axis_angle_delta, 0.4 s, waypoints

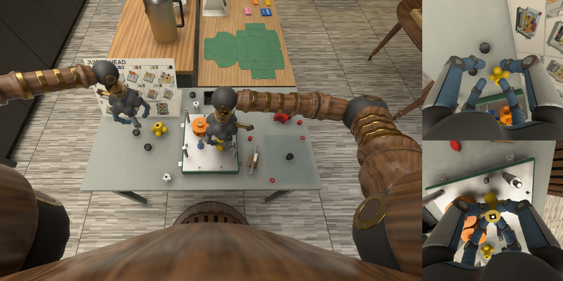R 475 -39 124, 0 0 -100, -53 85 0, 28, tips 0 -25 178, 25 0 178, 0 23 178, -23 0 178. L 582 356 128, 0 -1 -100, 90 44 0, 52, tips 0 36 179, 36 0 178, 0 -36 179, -36 0 179. Base. Head 0 64. Camera 99 2 886, 44 0 -90, 0 -100 0

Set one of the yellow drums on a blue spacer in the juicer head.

right position: 0.0 0.0 -1.1; rotation: -0.30 -0.95 0.07 0.2; gripper: 1.4; thumb: 0.0 2.4 -1.5; index: -3.2 -0.1 -2.1; middle: -0.1 -3.2 -2.0; ring: 3.3 0.0 -2.2
left position: 0.0 0.0 0.0; gripper: 5.2; thumb: 0.0 0.0 0.0; index: 0.0 0.0 0.0; middle: 0.0 0.0 0.0; ring: 0.0 0.0 0.0
base: 0.0 0.0 0.0
